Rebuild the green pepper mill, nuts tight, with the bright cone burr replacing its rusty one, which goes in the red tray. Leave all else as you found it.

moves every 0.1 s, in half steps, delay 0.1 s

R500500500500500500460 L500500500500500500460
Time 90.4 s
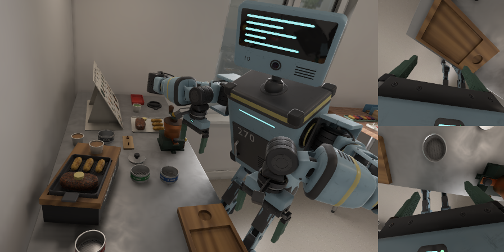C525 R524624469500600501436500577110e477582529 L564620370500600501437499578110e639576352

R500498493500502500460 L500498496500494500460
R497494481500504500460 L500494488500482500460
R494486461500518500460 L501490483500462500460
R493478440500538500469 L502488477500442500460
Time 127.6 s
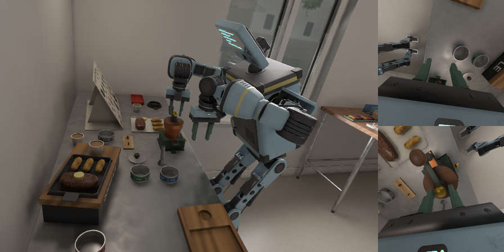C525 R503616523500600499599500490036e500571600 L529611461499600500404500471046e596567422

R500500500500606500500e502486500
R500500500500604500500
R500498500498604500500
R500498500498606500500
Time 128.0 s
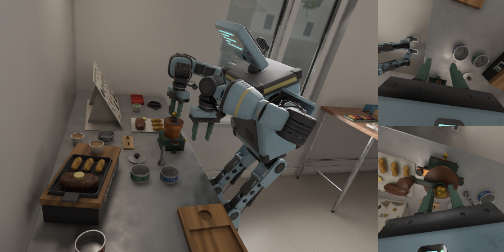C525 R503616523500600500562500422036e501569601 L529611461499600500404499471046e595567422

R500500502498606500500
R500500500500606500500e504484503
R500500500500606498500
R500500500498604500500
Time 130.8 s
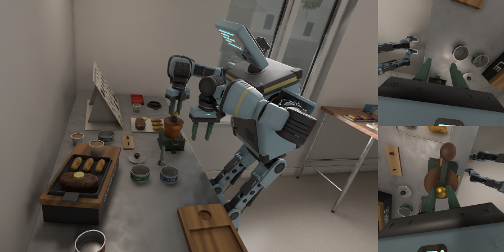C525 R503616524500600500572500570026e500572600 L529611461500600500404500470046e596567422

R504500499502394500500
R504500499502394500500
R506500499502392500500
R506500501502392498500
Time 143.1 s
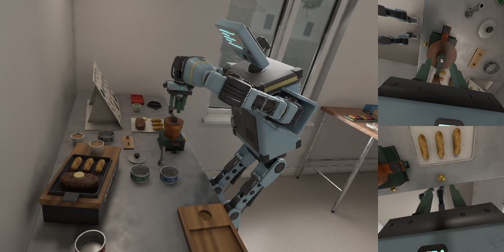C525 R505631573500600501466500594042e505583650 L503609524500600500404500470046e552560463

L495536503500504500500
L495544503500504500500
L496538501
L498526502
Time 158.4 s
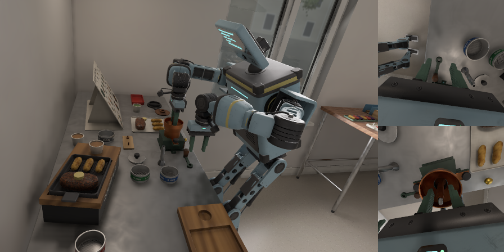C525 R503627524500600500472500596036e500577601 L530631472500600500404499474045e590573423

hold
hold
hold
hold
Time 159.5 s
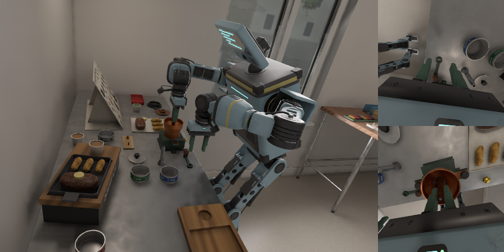C525 R503623524500600500472500596015e500574601 L530631472500600500404500474045e590573423

R500414500
R500418500
R500430500
R500450500e509466498
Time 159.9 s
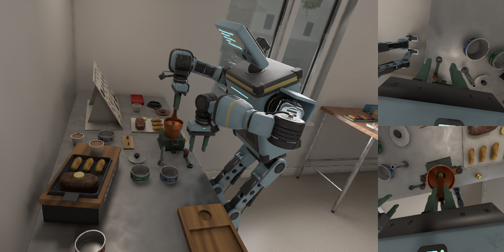C525 R503605524500600500472500596015e502566599 L530631472499600500404499474045e590573423

R500470500e506472501
R500486500e506484499
hold
hold
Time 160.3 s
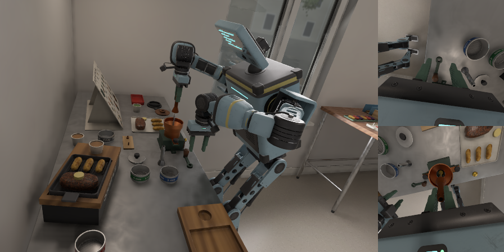C525 R503598524500600501472500596015e503560599 L530631472499600500404499474045e590573423

hold
hold
R498490502496502499500 L491494506502500500481
R492480500489506496500 L479486514505502503500
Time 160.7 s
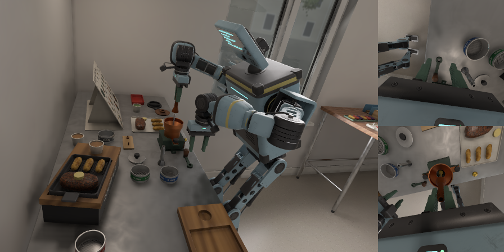C525 R503598524500600500472500596015e503560599 L530631472500600500404500473045e590573423

R482478500475514491500 L464474526519510508500
R475482501462520484500 L453466533532516513500
R471486502457522479500 L447462538542520516500
R471488502456522477500 L447460540547522522500
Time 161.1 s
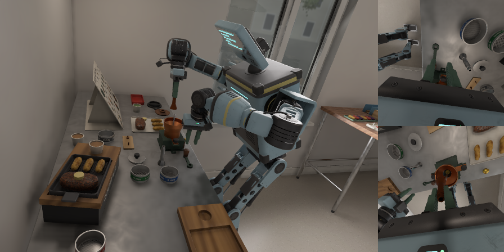C525 R499593524508597479484522596015e501562607 L521625479493598518402497482026e588574424

R471490500456522477500 L447458538548522526500
R471492502456522475500 L448458537547520528500e500526498
R471492502457520471500 L448458537547518528500e498528500
R469492504457520469500 L447456538547518530500
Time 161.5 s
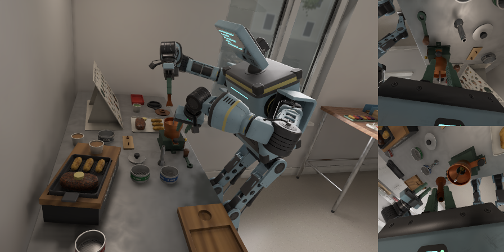C525 R492591524519582446508554584015e499573622 L510615487482583553402482494026e588579423

R469494504459518469500 L447454538544518533500
R471494504460516467500 L448454537544516535500
R470494506460514466500 L450454535546514536500
R468494506460512464500 L450452535546510536500
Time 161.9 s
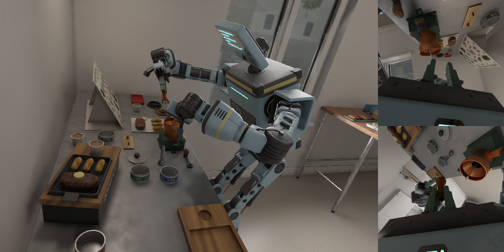C525 R486589525527555421533572561015e499587633 L498605495473554580408460496026e585588424

R468492506460510464500e514562521 L448452535544508537500
R468492508460508464500e516562513 L451452533541508539500
R467494510460506464500e516566503 L451452531540506536500
R467496510464504464500 L451454529535502529500
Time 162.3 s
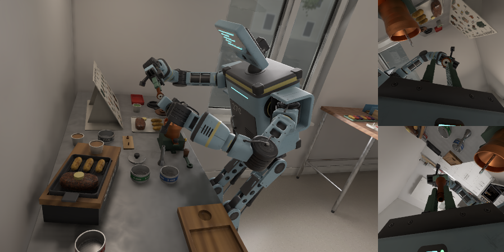C525 R478588527532521407558573536015e502601637 L487594502469516594422439485026e579601430

R471498511474502475500 L461464523521500518500
R478500508486500487500 L476476516508500510500
R489500504 L490488508
hold
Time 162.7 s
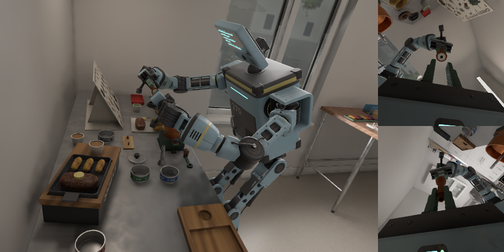C525 R472588529532500405570568524015e504611635 L480587507468500595430432476026e571607438

hold
hold
L497502505
R500500500498500500500 L493502513
L491500523
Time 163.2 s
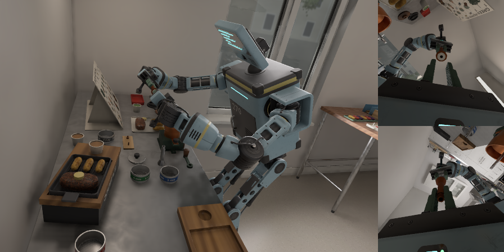C525 R472587529532500405569568524015e504611635 L480587507468500595430433476026e570607439

L488500528
L488502528
L489502524
L492500521
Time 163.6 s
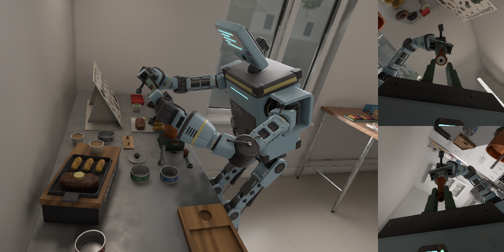C525 R472587529532500405570568523015e505611635 L477588512468500595430433476026e567607441

L495500515
L496500511
L498500512
L498500508
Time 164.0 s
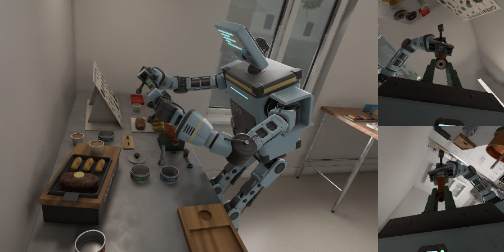C525 R472587529532500405570568523015e505611635 L476588516468500595430433476026e566607443

hold
hold
L501500504500500500489
hold
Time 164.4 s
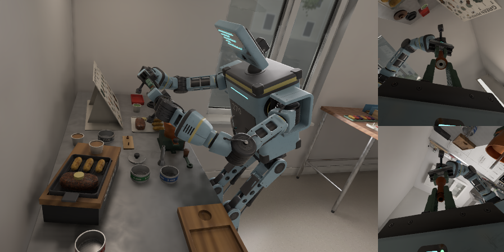C525 R472587530532500405570568523015e505611635 L476588516468500595430433476026e565607444

hold
hold
L499500504500500500492
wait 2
R501500504
R497500514
R493500523
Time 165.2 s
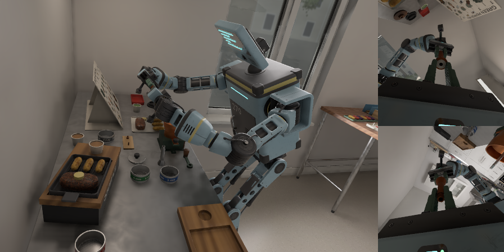C525 R472587530532500405570568523015e505611636 L476588517468500595430433476021e565607444

R490500529
R491500527
R494500521
R498500512
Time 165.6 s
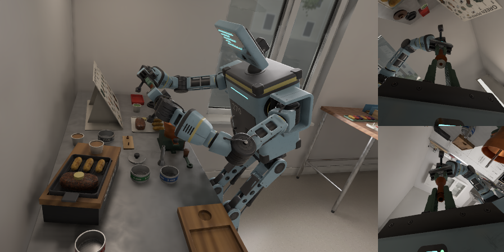C525 R470587535532500405570568523015e505611639 L476588517468500595430433476021e565607444

hold
hold
hold
hold
R495504513502500500500
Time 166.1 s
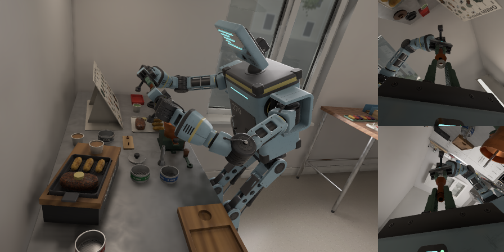C525 R470588537532500405570568523015e506611639 L476588517468500595430433476021e565607444

R492510529504500499500
R485520556511500498500
R478530579521500496500 L502502502
R473540597538502495500 L509508508494500499500
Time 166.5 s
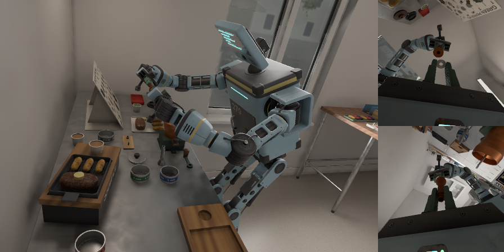C525 R467591546532506405570566528015e507610643 L476588517468500595430433476021e565607444

R470546608551506492500e509444557 L516514511487500495500e509480484
R469548614556508493500e508440551 L522522513471500490500e509452475
R469548614556510493500e509448538 L528528512456500485500
R469548614556512493500 L529532510449500482500
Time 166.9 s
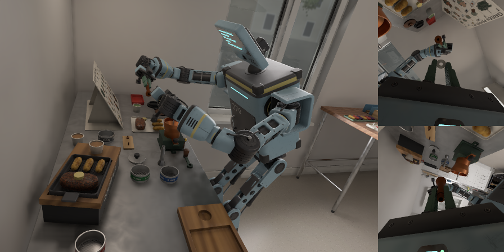C525 R461601569529539413575548546015e509600655 L479592520468516593427433487021e567602441

R469546616556514495500 L527530509449500482500
R469546616556516497500 L525530507449500482500
R469546616555516499500 L527530505446500483500
R468546618555518501500 L527528505446500483500
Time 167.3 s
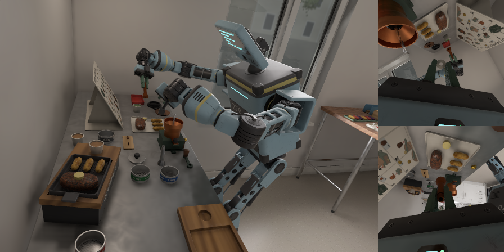C525 R454612595522571434582523553015e510591660 L485599522473555579418444511021e566585438

R468544618555522503500 L527526505447500481500
R466542620554524505500 L528526504449500482500e478424540
R466540620552522506500 L530524504449500482500e476428548
R466540620551524510500 L530522504447500481500
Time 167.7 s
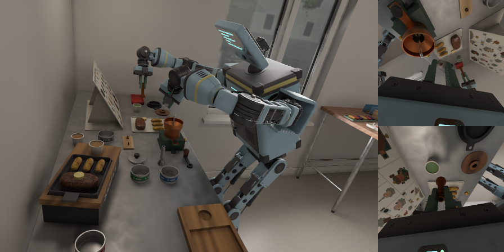C525 R447621621512593465590505544015e512587663 L492605523483584551412464530021e562568445

R466540618551524512500e508488512 L530522504446500483500
R468534608539518510500 L530520504448500484500
R473528593527512507500 L530520502452500484500
R481522566515506505500 L527518505466500487500
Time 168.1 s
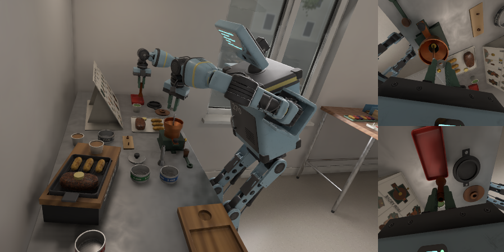C525 R440629645503600495596499529015e513584665 L498610523495599514409490539021e556556458

R488514538 L521512506481500492500
R495506515 L512508502493500496500
hold
hold
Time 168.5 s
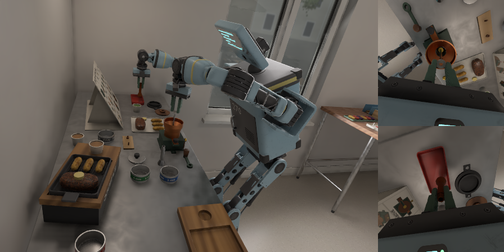C525 R438632653501600499596499528015e513585665 L502612524500600500408500540021e553553466

R498500498502500500500
hold
hold
R499500494 L500506500
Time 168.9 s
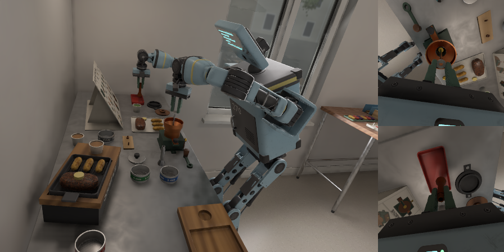C525 R438632653501600500596499528015e513585665 L502612524500600501408500540021e553553466

R496504487 L502514502
R492516480 L502518502
R490528478 L500518500
R494538487 L500518500
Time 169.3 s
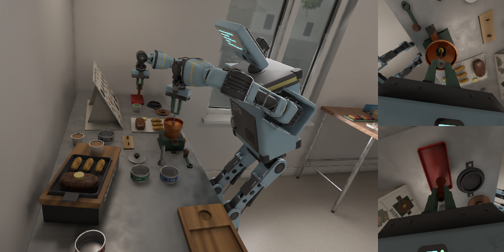C525 R436635650501600500596499528015e512586664 L502615524500600501408500540021e553554466

R499542496 L500522500
R500536500 L500534500
R500524500 L500546500
R500512500 L500554500
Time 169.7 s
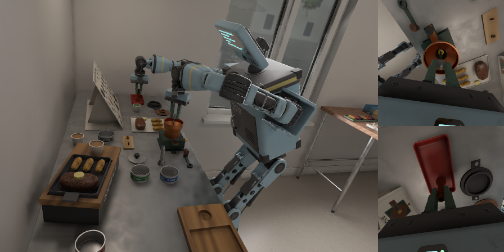C525 R436643649501600500596499528015e512589662 L502621525500600501408500540021e552557465

L500554500
L500544500
L500530500
L500516500
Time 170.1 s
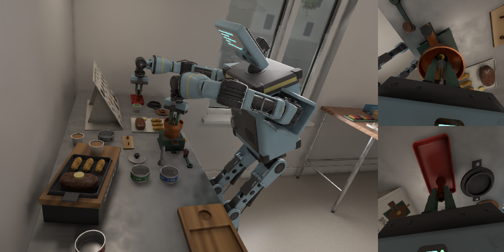C525 R436644649501600500596499528015e512589663 L502632524500600501408500540021e550563465

hold
hold
hold
R500502500500500500521 L500498500500500500510
L500498500500500500508
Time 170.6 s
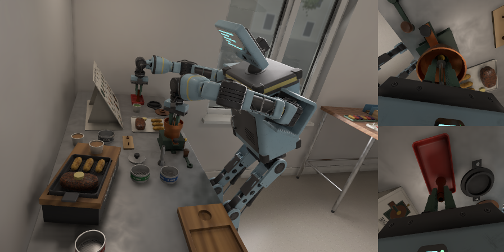C525 R436644649501600500596499528015e512589663 L502633524500600501408499540021e550564465

R500500500
hold
hold
hold
hold
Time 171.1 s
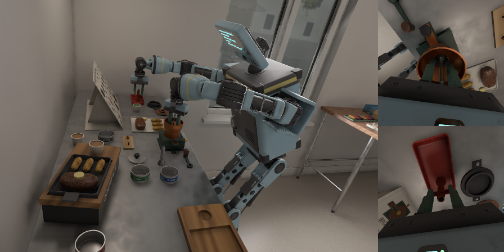C525 R436644649501600500596499528036e512590663 L502633524500600501408499540029e550564465

L500498500
R500492500 L500492500e502490502
R500480500 L500478500e504482503
R500462500 L500458500
R500446500 L500438500
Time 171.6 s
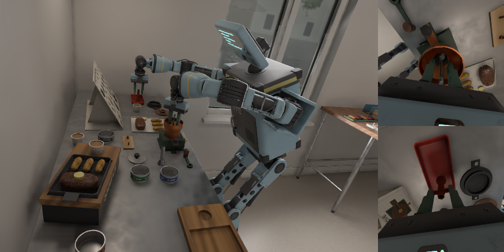C525 R436641649501600500596499528036e512589663 L502630524500600501408500540029e551562465

R512442492500498500520 L496436487500500500507
R533456480500492500500 L494458460
R558476467500484500500 L489486431
R579496451498476500500 L486512407
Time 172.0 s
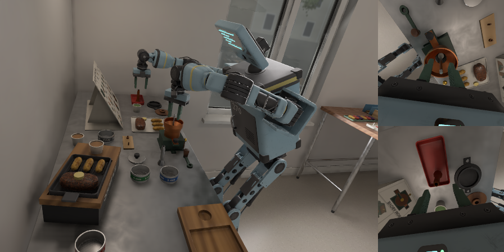C525 R441630646500600500595500532056e513585665 L501618519500600501408499540036e553557463

R593512443498470500500 L485532393e527516446
R597522442498466498500 L481542388e527524446
R599532442500466498500 L483542393e521530455
R599540442500466498500 L485544403
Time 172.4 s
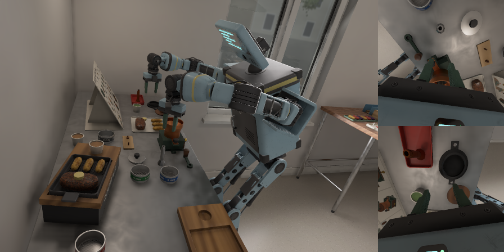C525 R461632634500600500585500553056e523586677 L497625495500600501408499540036e559561451

R591544445498468498500 L487534422
R576548454498472498500 L492524449
R558546467498480498500 L495514473
R532538482498490500500 L498506489498500500500
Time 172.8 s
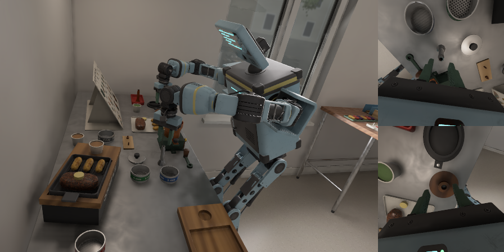C525 R479642623500600501571499570056e529588682 L495632481500600501408499540036e563566444

R514526493
hold
hold
R500500500
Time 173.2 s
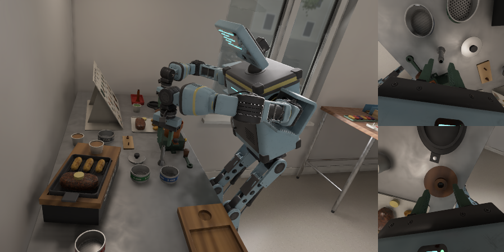C525 R482646622500600500569500572056e530589683 L495632480500600500408500540036e563567444

hold
L500498500500502500500
L500496500500506500500
L500498498500514500500
L500508498500524500500
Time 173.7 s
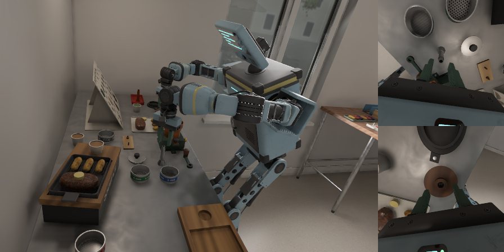C525 R482646622500600500569500572056e530589683 L495632480500600500410500543036e563567444

L500524498500524500500
L498540500500514500500
L498546500
L500538500
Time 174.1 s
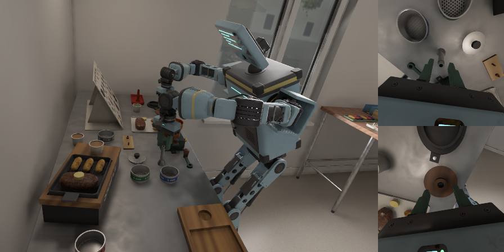C525 R482646622500600500569500572056e530589683 L494638480500600500417500555036e562570444

L500522500
L502510502
hold
hold
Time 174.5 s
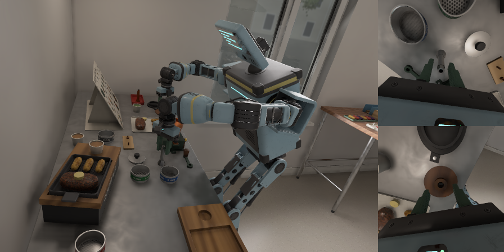C525 R482646622500600500569500572056e530589683 L495643480500600500417500555036e562573444

L500500498500500500464
hold
hold
hold
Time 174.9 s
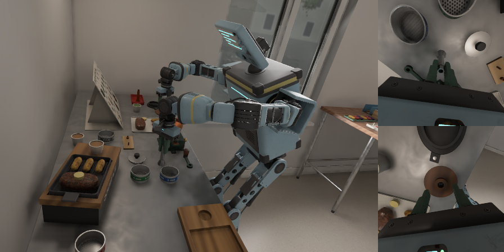C525 R482646622500600500569500572056e530589683 L495643480500600500417500555016e562573444

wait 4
L500492500
L500484500
L498472500
L499458504e504474503
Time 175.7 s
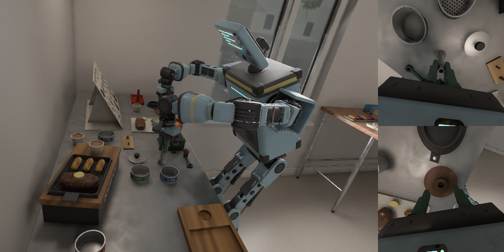C525 R482646622500600500569500572056e530589683 L495641480500600500417500555016e562572444

L501430515500502500500e502458509
L506408532500506500500
L508400553500508500500
L511406569500510500500
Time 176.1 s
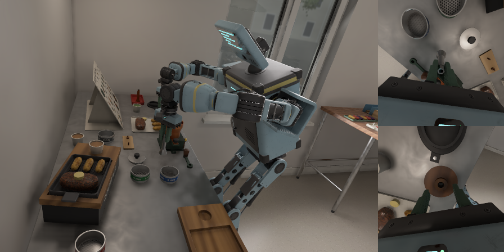C525 R482646622500600500569500572056e530589683 L495627483500600500418499557016e563564445

L512410582500512500500
L515418589500512500500
L516426595500512500500e486454552
L515434599500512500500
